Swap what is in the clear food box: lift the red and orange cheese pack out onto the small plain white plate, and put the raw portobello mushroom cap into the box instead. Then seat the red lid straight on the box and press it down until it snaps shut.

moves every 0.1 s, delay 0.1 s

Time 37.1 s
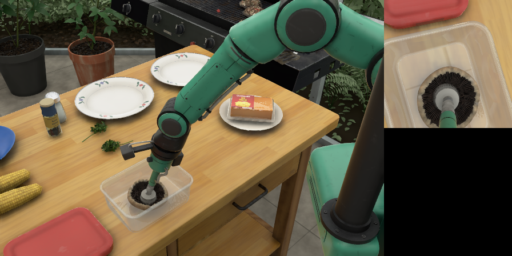C536 R471682419471595508452479585040e543558401

hold
hold
hold
R503482500
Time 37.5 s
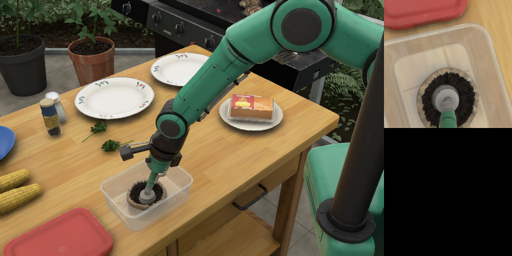C536 R471683420470595508452478585040e543558401

R502463499500500501500
R499450497502500506500
R497451491502499509500
R486460479502497512500
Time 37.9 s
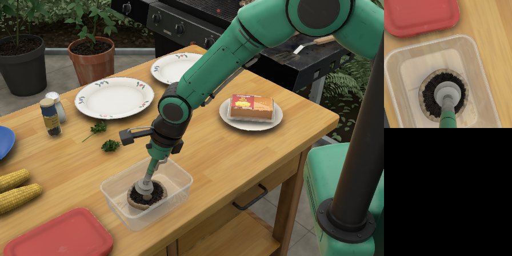C536 R471670419467594509453476585040e550549399

R477474468502494514500
R471486461502493511500
R468493458500493506500
R467499457499493503500
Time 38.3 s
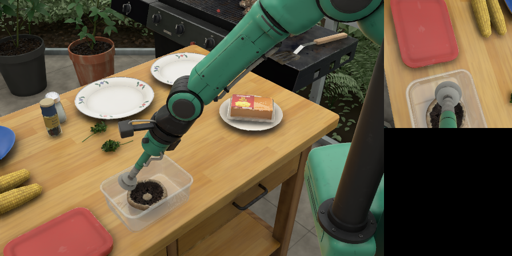C536 R462657406450586508453465581040e554543392

R468502459498494501500
R470506463498495501500
R472510470499495503500
R477514481
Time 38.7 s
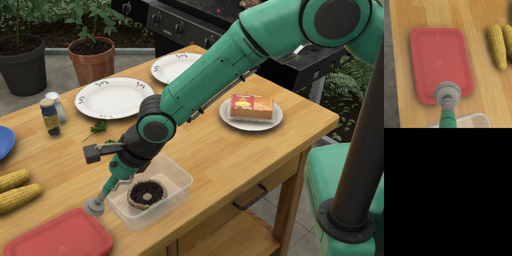C536 R447659388448585502446465577040e547550385

R484514492499499503500
R492509498
hold
hold
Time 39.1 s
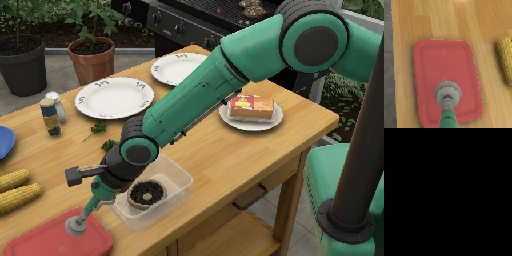C536 R440665383445584500445464576040e541557383

hold
hold
hold
R502499500
R503498500
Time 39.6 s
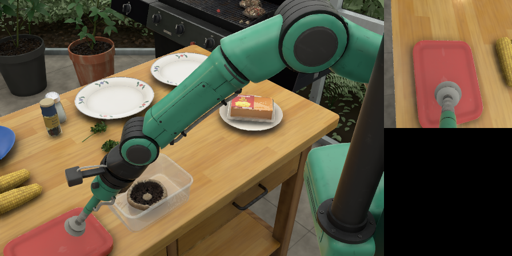C536 R440664383445583500446464576040e541557383

hold
R502498501
hold
hold
R492509502500500495500
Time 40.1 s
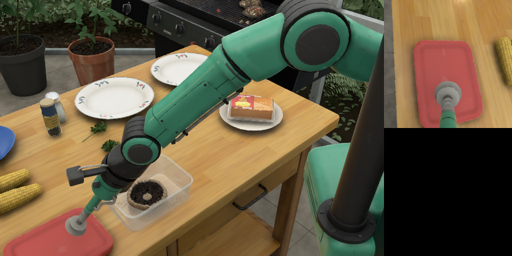C536 R440664383445583500446464576040e542557383

R483519503499500491500
R480523504498500489500
R482521503498500489500
R488518502499500492500
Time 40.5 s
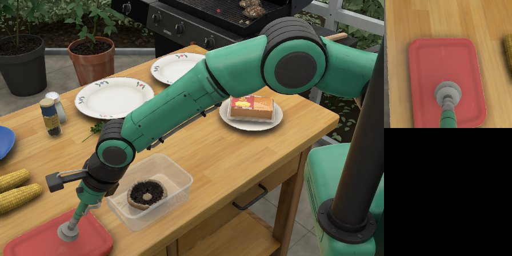C536 R434671384455589499442471576040e535569384

R492516501500500496500
R493514500500500499500
R494514500500500500460
R496511501
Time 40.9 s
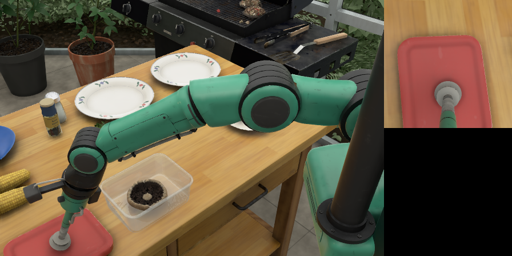C536 R429679384463593499439477576040e529586384

R499507501
R501504500
hold
hold
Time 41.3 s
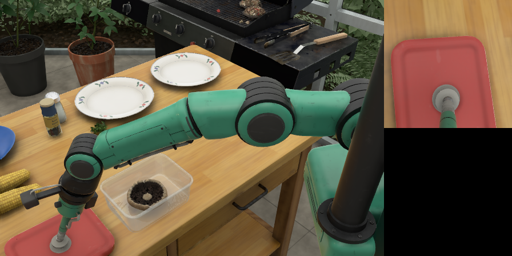C536 R427681384463593499439477576000e528592384

R497504501
hold
hold
hold
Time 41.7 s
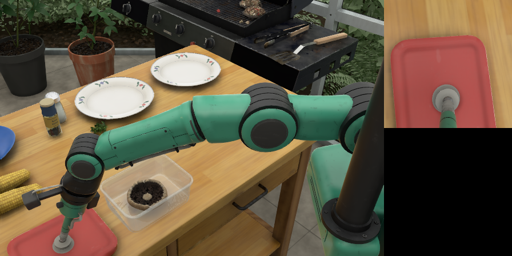C536 R429682384465594499439478576000e528595384

hold
R496484502
R497465502499500503500
R499450503500499505500
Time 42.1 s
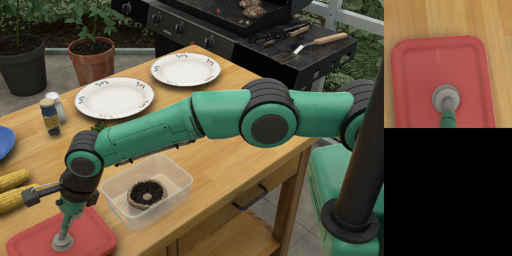C536 R428677384463593499439477576000e529592384

R504451504501499507500
R510458510501499511500
R518469516502499512500
R525477522502499511500
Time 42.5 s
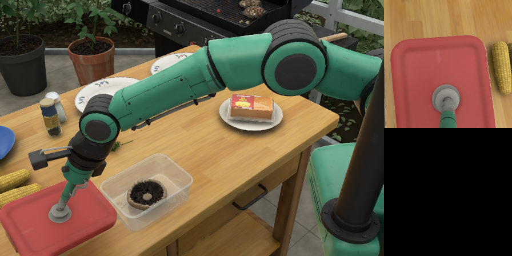C536 R432658387452588499441469575000e535568385

R532484528503499508500
R538492532503500503500
R539497533503501499500
R539500533502501494500
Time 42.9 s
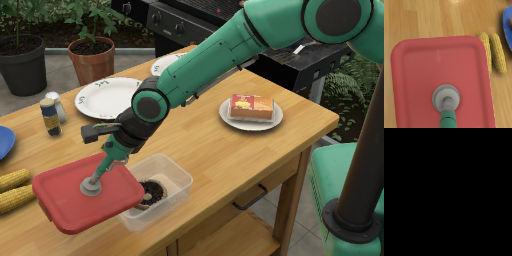C536 R447651399445583502444461573000e547550390

R538503533501501489500
R536504531500502485500
R532504528499502486500
R526505523498502489500
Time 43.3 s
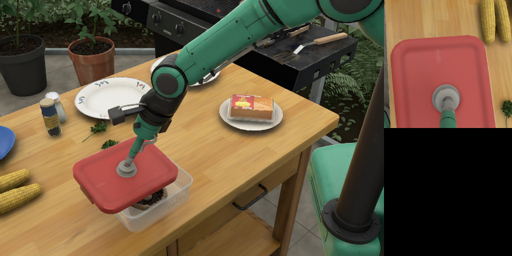C536 R463652412460592504439470574000e553544395

R518507516499502493500
R510508510500501497500
R504505504
hold
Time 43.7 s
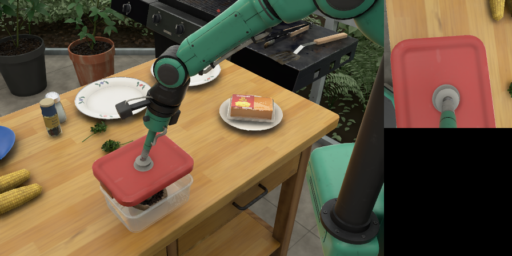C536 R471655418470595504438477575000e554544398

hold
hold
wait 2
R497501502
R496502502
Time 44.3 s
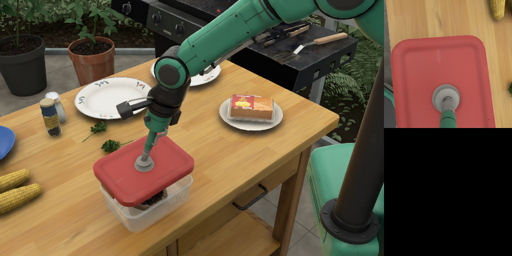C536 R471655418470595504438477575000e554544398

hold
hold
hold
R501509500501500500500
R502518499502501499500
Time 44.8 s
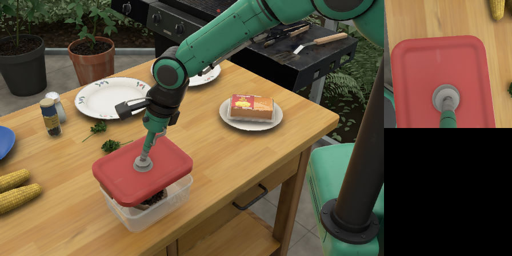C536 R470655418470595504438477575000e554544399

R501520499503501499500
R500516500502500499500
R499512500
R499510502
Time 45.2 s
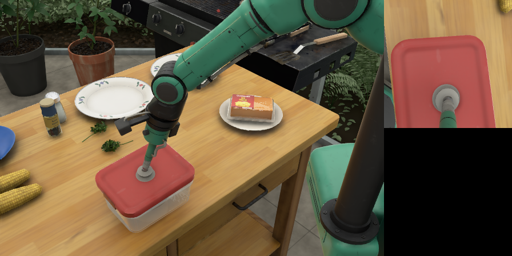C536 R471662418473596508438476575000e551548398

R499506504
R500502506
R500501507
R500502506499500501500
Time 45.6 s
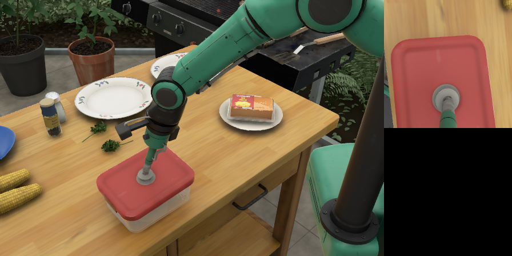C536 R471665419473596508438477575000e550549399

R499504505497500501500
R499506504495500501500
R499508504494500501500
R499508503494499501500
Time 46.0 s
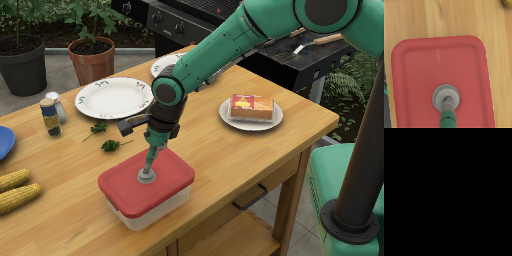C536 R471666420473596503438480576000e549550401

R499505502496499501500
R499503501498500501500
R499501500
hold
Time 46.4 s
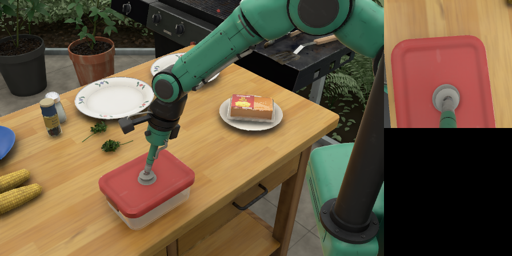C536 R471668421474596498438485577000e548552403

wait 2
R499502501
R499504501
R498506501
R498508501
R498510501
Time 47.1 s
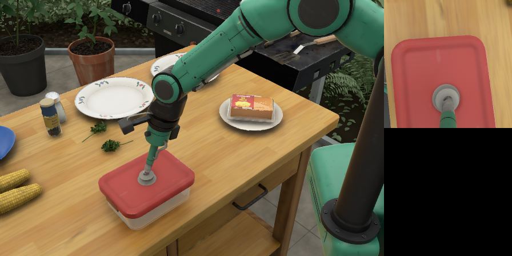C536 R471669421473596498438484577000e548553403

R498512501
R498513500
R498515500
R498517500
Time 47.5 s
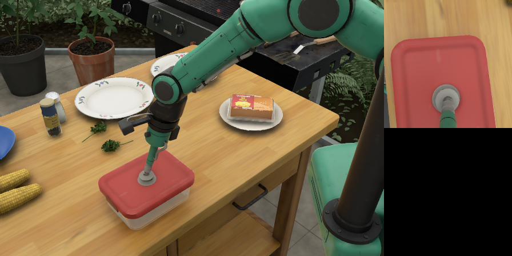C536 R471669421473596498438484577000e547553403

R498501501500500501500
R499501501
R499501501499500501500
hold
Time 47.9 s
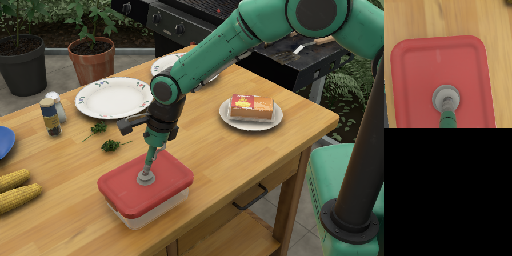C536 R470669421474596499438484577000e547553403

hold
hold
hold
R500501500499500500530
hold
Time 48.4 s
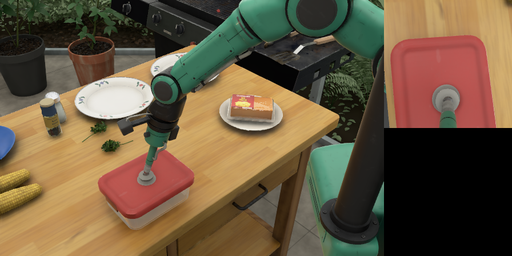C536 R471669421474596498438484577000e548553403

hold
hold
hold
R502499500
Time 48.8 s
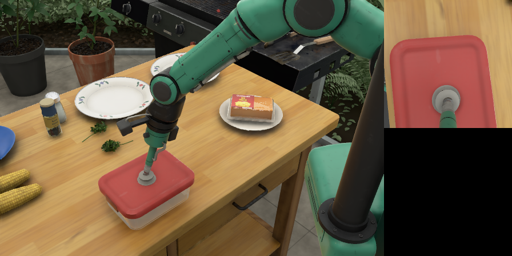C536 R470670421474597498438485577040e548553403

R504494500
R506484500
R509472501500500503500
R511458502500500509500
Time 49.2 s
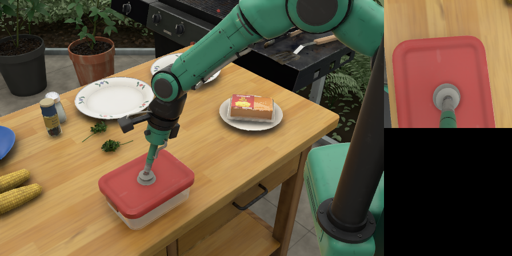C536 R472667421474597497438485577040e550550403

R513452502499500512500
R513452502499500513500
R511458501499500512500
R508465501499500509500
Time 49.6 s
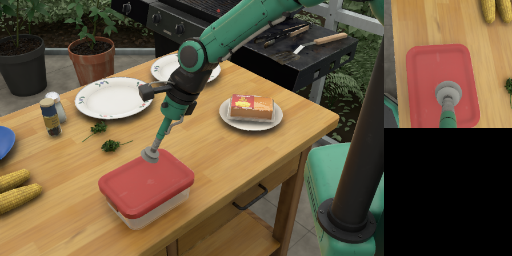C536 R476648422458591497441476577040e565537401

R505475500499500505500
R503489500
hold
R501500500500500500500
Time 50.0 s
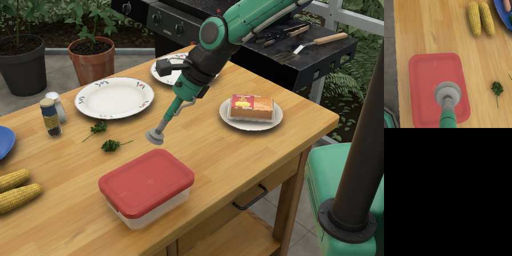C536 R478637422450587496444471577040e573531399

hold
hold
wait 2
R503499500
R504498499
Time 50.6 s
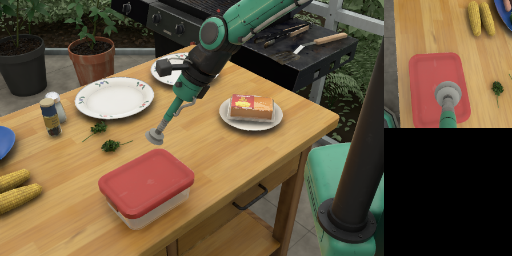C536 R478637422450587496444471577040e573531399

hold
hold
hold
hold
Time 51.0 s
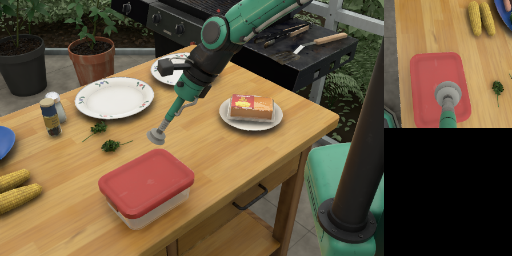C536 R479637422450587496444471577040e574531398

hold
hold
hold
hold
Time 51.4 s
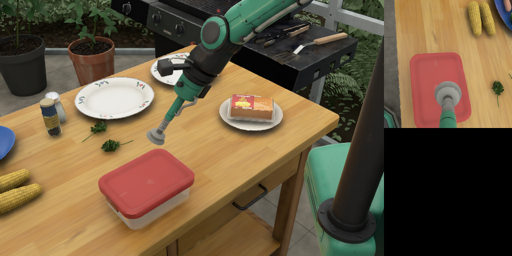C536 R479637422450587496444471577040e574531398

hold
hold
hold
hold
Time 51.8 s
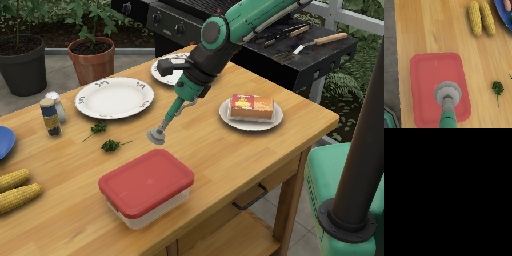C536 R479637422450587496444471577040e574531398

done
